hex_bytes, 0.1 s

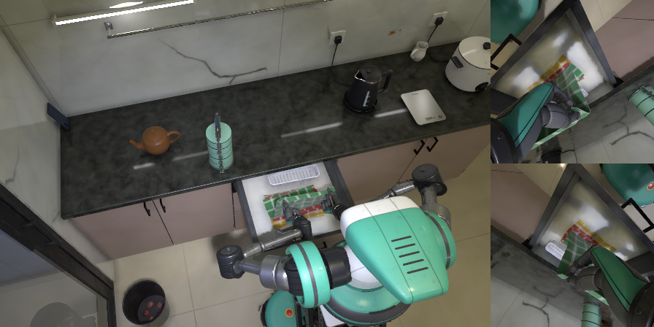R 363 1554 796, -25 11 96, 3 99 -10, 0, tips 15 40 126, 25 47 125, 6 50 126, -10 43 56, -22 42 51. L 165 1567 746, -25 9 96, -2 -100 9, 0, tips 18 -41 125, 21 -53 126, 6 -46 125, -10 -43 56, -22 -42 51. Base. Camera 2518, -1 85 52, 100 1 0

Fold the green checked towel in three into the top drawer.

800800800800800800FFF800800800800800800800800800800800800800800800800800800800800800FFF800800800800800800800800800800800800800800800800800800
